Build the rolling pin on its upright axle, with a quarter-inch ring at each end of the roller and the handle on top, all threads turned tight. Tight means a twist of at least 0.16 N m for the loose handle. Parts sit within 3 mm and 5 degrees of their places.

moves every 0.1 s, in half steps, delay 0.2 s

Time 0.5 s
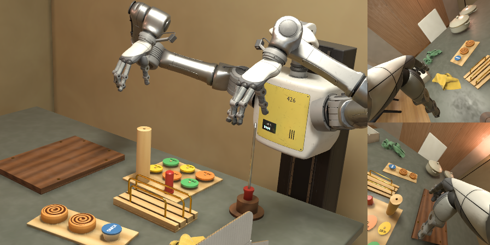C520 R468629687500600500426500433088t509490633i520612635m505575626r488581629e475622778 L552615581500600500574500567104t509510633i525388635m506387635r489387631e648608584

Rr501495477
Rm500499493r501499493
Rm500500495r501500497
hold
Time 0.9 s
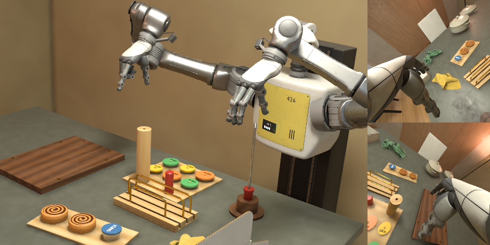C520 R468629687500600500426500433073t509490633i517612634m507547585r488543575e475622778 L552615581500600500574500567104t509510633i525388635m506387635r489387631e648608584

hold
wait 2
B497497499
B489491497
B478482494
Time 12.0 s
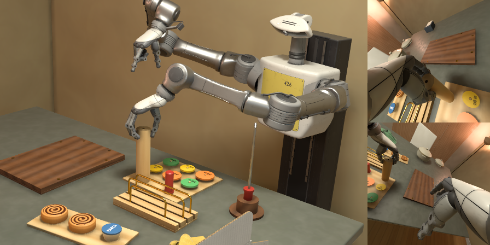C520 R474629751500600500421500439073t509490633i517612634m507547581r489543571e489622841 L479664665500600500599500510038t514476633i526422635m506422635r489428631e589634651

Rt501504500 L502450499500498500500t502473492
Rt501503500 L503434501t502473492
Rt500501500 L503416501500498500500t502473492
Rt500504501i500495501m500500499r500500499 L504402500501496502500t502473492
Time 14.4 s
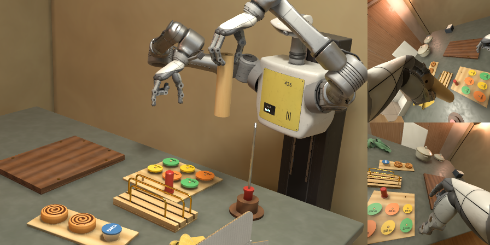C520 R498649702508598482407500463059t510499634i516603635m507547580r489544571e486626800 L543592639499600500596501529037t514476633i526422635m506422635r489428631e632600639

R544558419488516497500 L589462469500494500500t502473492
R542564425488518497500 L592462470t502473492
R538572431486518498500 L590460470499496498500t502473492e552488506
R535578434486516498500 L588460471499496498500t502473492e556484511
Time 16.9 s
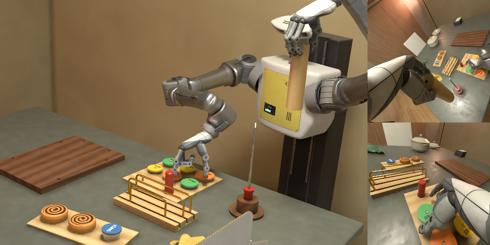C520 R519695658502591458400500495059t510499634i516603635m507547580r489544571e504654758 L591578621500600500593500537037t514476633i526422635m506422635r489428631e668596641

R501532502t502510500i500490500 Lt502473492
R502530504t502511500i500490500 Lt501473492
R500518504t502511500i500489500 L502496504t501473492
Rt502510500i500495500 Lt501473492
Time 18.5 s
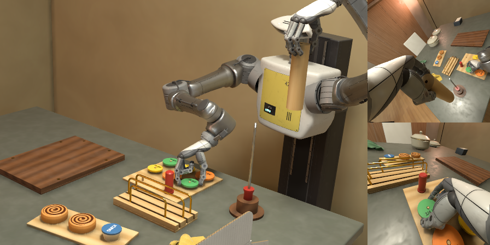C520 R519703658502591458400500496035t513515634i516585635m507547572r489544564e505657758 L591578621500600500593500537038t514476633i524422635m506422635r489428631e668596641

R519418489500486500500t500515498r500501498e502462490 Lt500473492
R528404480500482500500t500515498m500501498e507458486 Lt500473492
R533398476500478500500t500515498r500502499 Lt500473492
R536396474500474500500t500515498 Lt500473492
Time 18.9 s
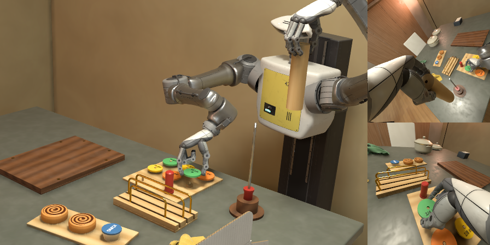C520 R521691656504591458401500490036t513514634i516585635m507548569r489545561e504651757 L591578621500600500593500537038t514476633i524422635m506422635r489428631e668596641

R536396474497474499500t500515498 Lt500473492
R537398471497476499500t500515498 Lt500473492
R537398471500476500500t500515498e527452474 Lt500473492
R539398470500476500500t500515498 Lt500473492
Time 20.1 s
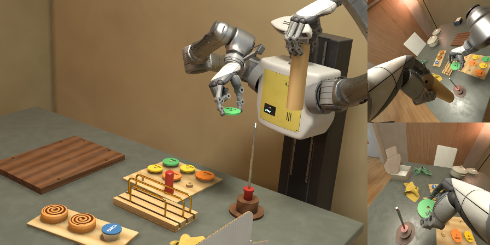C520 R548628634526591467420500440036t513514634i516585635m507548567r489547560e524615742 L591578621500600500593500537038t514476633i524422635m506422635r489428631e667596641

R556524455498482501500t500514498 Lt499473492
R539538470498490501500t500514498 Lt499473492
R519536489497496499500t500515499 Lt499473492
R507520501t500515499 Lt499473492
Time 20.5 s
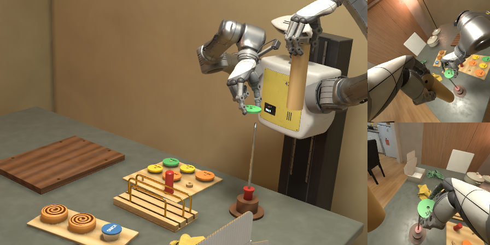C520 R561625624531591472432500427036t513514634i516585635m507548567r489547560e537613734 L591578621500600500593500537038t514476634i524422635m506422635r489428631e668596641

R500506504t500515498 Lt499473492
Rt500515498 Lt499473492
Rt500515498 Lt499473492
Rt500515498 Lt499473492
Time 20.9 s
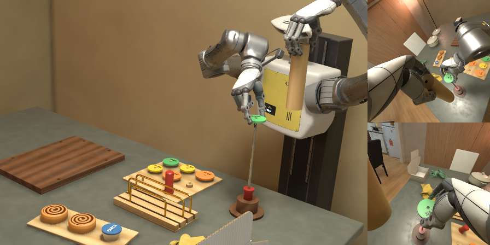C520 R564630622532590471433500426036t513514634i516585635m507548567r489547560e537617733 L590578621500600500593500537038t514476634i524422635m506422635r489428631e667596641

Rt500515498 Lt499473492
R500500504t500515498 Lt499473492
R502504504t500515498 Lt499473492
R504508503t500515498 Lt498473492
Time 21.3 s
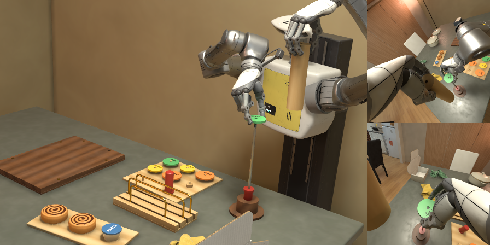C520 R564631622532590471433500426036t513514634i516585635m507548567r489547560e537617733 L591578621500600500593500537038t514476634i524422635m506422635r489428631e668596641

R502506504t500515498 Lt498473492
R500506504t500515498 Lt498473492
R500506504t500515498 Lt498473492
R500506504t500515498 Lt498473492
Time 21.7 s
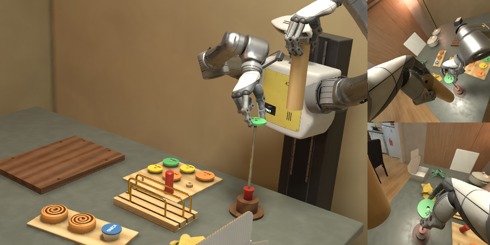C520 R564632622532590471433500426036t513514634i516585635m507548567r489547560e537618733 L591578620500600500593500537038t514476634i524422635m506422635r489428631e668596641

R502508504t500515498 Lt498473492
R502506504t500515498 Lt498473492
Rt500515498 Lt498473492
R500498504t500515498 Lt498473492
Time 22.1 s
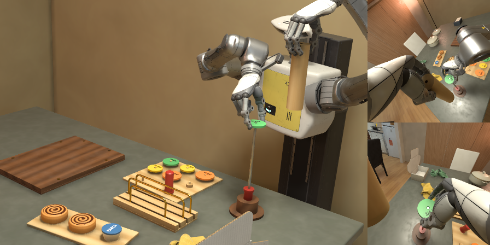C520 R564635622532590471433500426036t513514634i516585635m507548567r489547560e536619733 L591578621500600500593500537038t514476634i524422635m506422635r489428631e668596641

Rt500515498 Lt498473492
Rt500515498 Lt498473492m501510497
Rt500515498 Lt498473492
Rt499515498 Lt498473492
Rt499515498 Lt498473492
Rt499515498 Lt498473492
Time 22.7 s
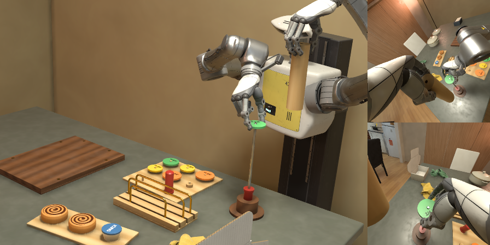C520 R564635622532590471433500426036t513514634i516585635m507548567r489547560e536619733 L591578621500600500593500537038t514476634i525422635m507422635r489428631e668596641

Rt499515498 Lt498473492
Rt499515498 Lt498473492i499519496
Rt499515498 Lt498473492
R500500504t499515498 Lt498473492
R500512504501500502500t499515498 Lt498473492
R500526504t499515498 Lt498473492i497518495
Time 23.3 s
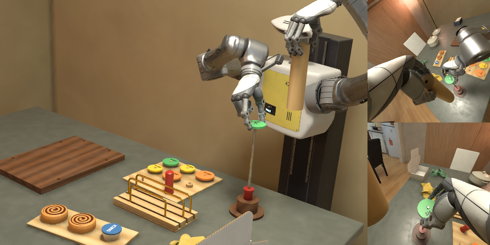C520 R564635622532590471433500426036t513514634i516585635m507548567r489547560e536619733 L591578621500600500593500537038t514476634i526422636m507422635r489428631e668596641

R502538504t499515498 Lt498473492
R502544504t499515498 Lt498473492
R500548504t499515498 Lt498473492
R500554504t499515498 Lt498473492
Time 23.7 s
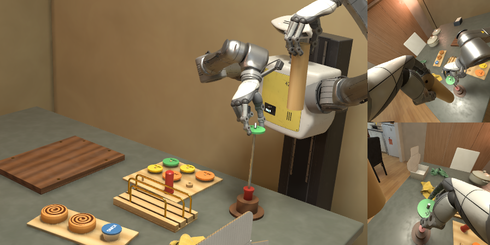C520 R564640622531591472433500426036t513514634i516585635m507548567r489547560e535622733 L591578621500600500593500537038t514476634i526422636m507422635r489428631e668596641

R500560504t499515498e491546500 Lt498473492
R500564504t499515498e493550499 Lt498473492
R502564504t499515498 Lt498473492
R502562504t499515498 Lt498473492
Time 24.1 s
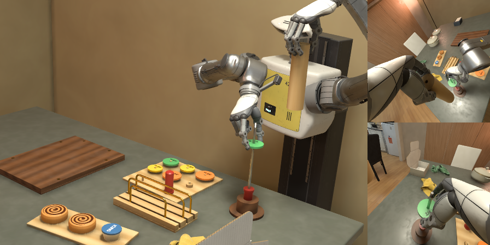C520 R564652622531591472433500426036t513514634i516585635m507548567r489547560e532630733 L591578621500600500593500537038t514476634i525422636m507422635r489428631e668596641

R500562504t499515498 Lt498473492
R500564504t499515498 Lt498473492
R500564504t499515498 Lt498473492
R500564504t499515498 Lt498473492
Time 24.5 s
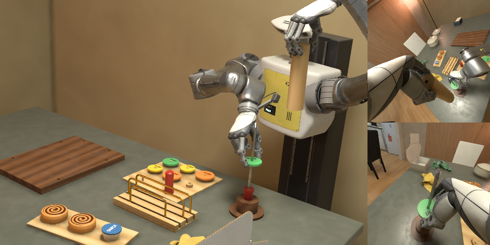C520 R564667622531591472433500426036t513514634i516585635m507548567r489547560e530639734 L591578621500600500593500537038t514476634i525422636m507422635r489428631e668596641

R499560503t499515498 Lt498473492m499510497
R502552504t499515498e506540499 Lt498473492
R502536504t499515498 Lt498473492
R502520504t499515498 Lt498473492
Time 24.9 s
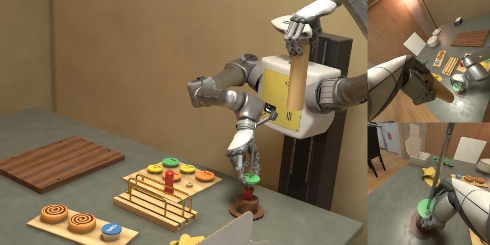C520 R564681622531591472433500426036t513514634i516585635m507548567r489547560e529647735 L591578621500600500593500537038t514476634i525422636m507422635r489428631e668596641

R500508504t499515498 Lt498473492
Rt499515498i502486498 Lt498473492
Rt499515498 Lt498473492
Rt499515498 Lt498473492
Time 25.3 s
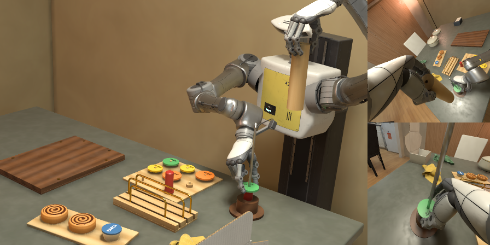C520 R564687622531591472433500426036t513514634i516585635m507548567r489547560e529651735 L591578621500600500593500537038t514476634i525422636m507422635r489428631e668596641

Rt499511499i500489499 Lt498473492
Rt500504500i500496500 Lt498473492
R500496504500498500500t500499500i500501500 Lt498473492
R488490512 Lt498473492
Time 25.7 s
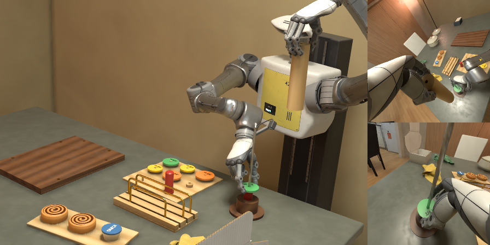C520 R564687622531591472433500426036t513514634i517585635m507548567r489547560e529651735 L591578621500600500593500537038t514476634i525422636m507422635r489428631e668596641

R476482525500500500500t500499500i500501500 Lt498473492
R459470539 Lt498473492
R450458548500502500500t500496500i500505500m500499505r500498504 Lt498473492
R452440552500504500500t499493500i500508500m500499506r500497507 Lt498473492
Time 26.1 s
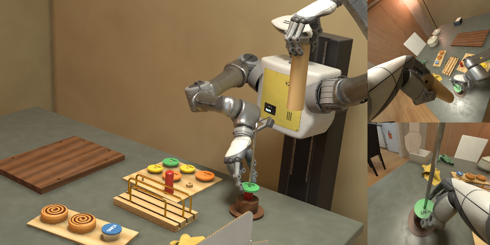C520 R561685624531591472433500425038t512513634i517587635m507548567r489547560e526651737 L591578620500600500593500537038t514476634i525422636m507422635r489428631e668596641

R460422550502506499500t498490500i499511500m500500508r500497507 L499496503t498473492
R467410547502508499500t498489500i499511500m500500507r500499506e471460523 L490498502t498473492
R470402545500510500500t499493500m500500506r500499504e476456520 L478502504t498473492
R471402547500510500500r500500503 L461506505t498473492
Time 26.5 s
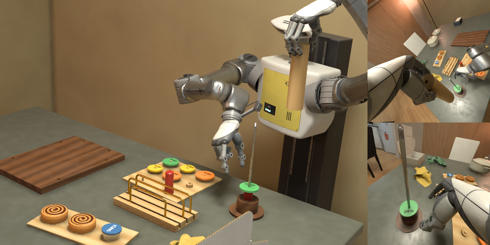C520 R552674634531591471431500427049t511506634i517595636m507547574r489544566e515645745 L590578621500600500593500537038t514476634i525422636m507422635r489428631e668596641

R471400547500510500500m500500502 L445510506501502502500t498473492
R470402545502510499500 L430514507t498473492
R472402544502510499500 L423514506t498473492
R473402546500510500500e493448517 L430514507499500503500t498473492
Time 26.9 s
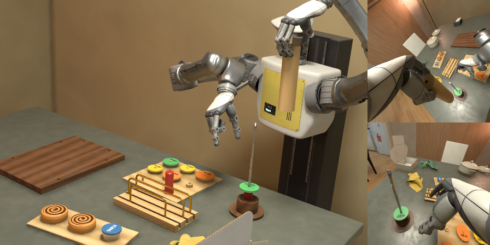C520 R545654644528591468426500433059t510499634i516602636m507547580r489544571e510634750 L583580621500600501593500537038t514476634i525422636m507422635r489428631e662596640

R473404546500510500500 L444514507t498473492
R474406543500508500500 L462516505t498473492
R475412541500508500500 L478518504501500502500t498473492
R480432536500508500500 L491516504t498473492
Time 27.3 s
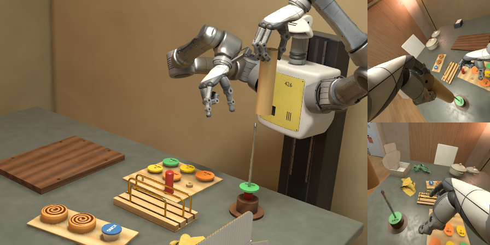C520 R539634652526591467421500439059t510499634i516602636m507547580r489544571e507623755 L568584621499600501593501537038t514476634i525422636m507422635r489428631e653596639

R485454529500506500500 L500514504t498473492
R489484519 L502510504t498473492
R494508510500502500500 L502504504t498473492
R498512505 Lt498473492
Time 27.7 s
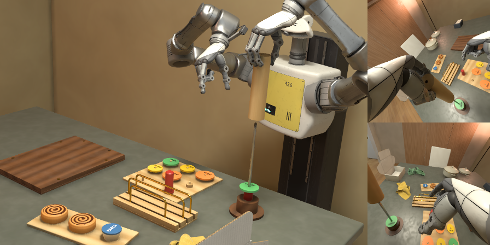C520 R535619660524590465418500443059t510499634i516602636m507547580r489544571e506614760 L564588622498600501593501537038t514476634i525422636m507422635r489428631e652599638

Lt498473492
R502498504 L500496504t498473492
Lt498473492
Lt498473492
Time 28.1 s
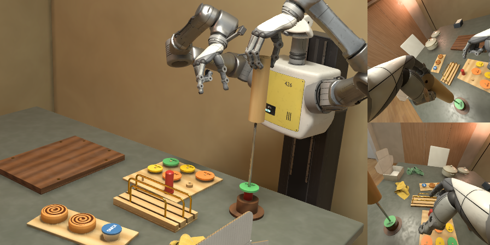C520 R534621660524590465417500444059t510499634i516602636m507547580r489544571e505614761 L564590621498600502593501537038t514476634i525422636m507422635r489428631e653599637

L500500504t498473492
L500504504t498473492
L502504504t498473492
L502502504t498473492
L500502504t498473492
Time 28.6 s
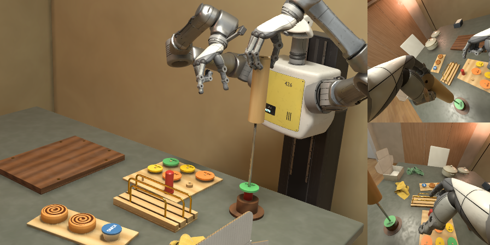C520 R534621660524591465417500444059t510499634i516602636m507547580r489544571e505614761 L564590622498600501593501537038t514476634i525422636m507422635r489428631e653600637

L500504504t498473492
L502506504t498473492
L502506504t498473492
L502502504t498473492
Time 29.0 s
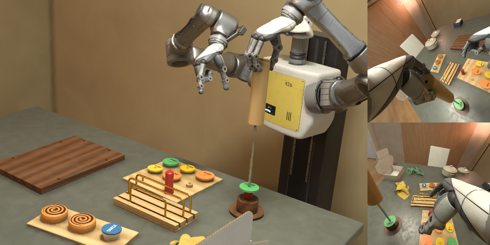C520 R534621660524591465417500444059t510499634i516602636m507547580r489544571e505614761 L564592622498600502593501537038t514476634i525422636m507422635r489428631e654600637

Lt498473492
Lt498473492
Lt497473492
L500500504t497473492
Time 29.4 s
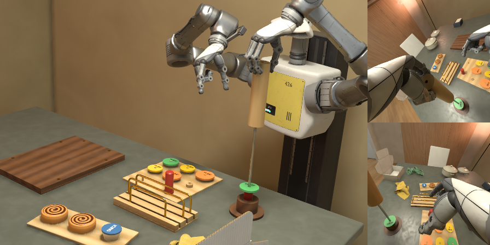C520 R534621660524591465417500444059t510499634i516602636m507547580r489544571e505614761 L564593622498600502593501537038t514476634i525422636m507422635r489428631e655601637

L500514504t497473492
L502530504t497473492i498519495
L502540504t497473492e522518494
L502546504t497473492e526520494
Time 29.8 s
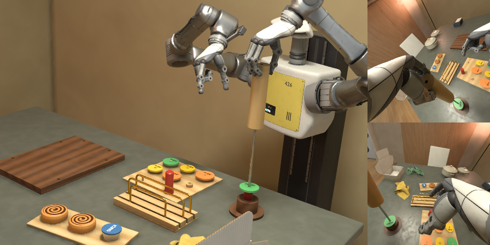C520 R534621660524590465417500444059t510499634i516602636m507547580r489544571e505614761 L564596622498600501593502537038t514476634i525422636m507422635r489428631e656602636

L502554504t497473492e526524494
L500564504t497473492
L500568504t497473492
L502568504t497473492
